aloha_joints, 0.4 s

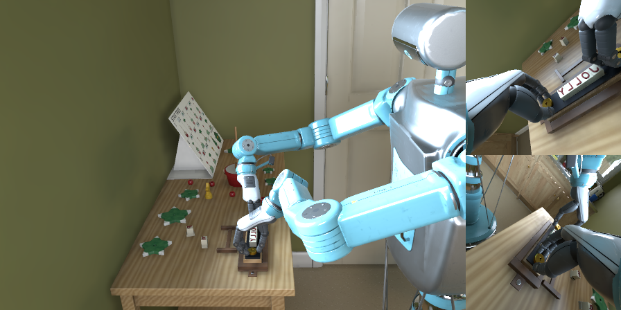R joints 57 35 -50 75 90 -81 -71, 510 -192 49, 0 -1 -100, -10 100 -1, 19, tips 14 30 124, 24 64 125, 7 64 126. L joints 77 6 -95 89 32 -84 94, 508 -31 49, 0 0 -100, -100 -9 0, 18, tips 16 -30 124, 24 -63 126, 6 -63 125. Torso joints 300. Base. Camera 434 915 729, 11 -92 -38, -99 -9 -7
[1.343, 0.111, -1.656, 1.546, 0.565, -1.466, 1.647, 0.19, 0.016, -0.030, 0.124, 0.024, -0.063, 0.126, 0.006, -0.063, 0.125, 0.998, 0.617, -0.870, 1.305, 1.568, -1.407, -1.231, 0.20, 0.014, 0.030, 0.124, 0.024, 0.064, 0.125, 0.007, 0.064, 0.126, 0.300, 0.000, 0.000, 0.000]

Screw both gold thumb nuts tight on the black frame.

[1.458, 0.301, -1.763, 1.594, 0.827, -0.841, 0.885, 0.03, 0.015, -0.042, 0.120, 0.023, -0.057, 0.124, 0.006, -0.058, 0.123, 0.784, 0.776, -0.800, 1.734, 1.117, -1.057, -0.228, 0.03, 0.017, 0.042, 0.121, 0.023, 0.058, 0.123, 0.006, 0.057, 0.123, 0.299, 0.000, 0.000, 0.000]
